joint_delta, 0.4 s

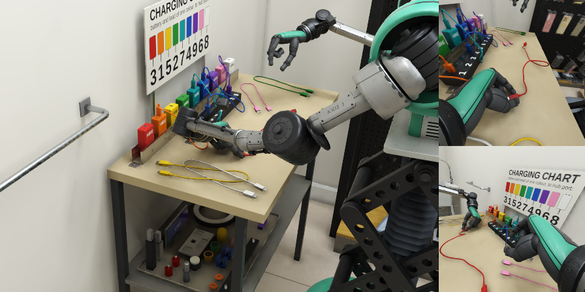R joints 1 44 13 96 106 -68 -38, 455 -302 163, 6 62 -78, 79 45 42, 14, tips 15 26 124, 15 67 126, 6 43 74, -10 40 66, -21 39 59. L joints 47 13 -46 50 92 -82 -41, 445 13 14, -63 -23 -74, -35 94 0, 3, tips 16 -32 125, 16 -57 126, 7 -44 69, -10 -41 61, -21 -40 55. Torso joints 309. Base. Camera 16 1188 744, 33 -80 -50, -91 -40 4

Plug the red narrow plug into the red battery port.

R502500499497501499499501t500500500i500501500m500500500r500500500l500501499 L448581475724398600554497t500495499i501505499m500500501r500500500l500501501 B500500500
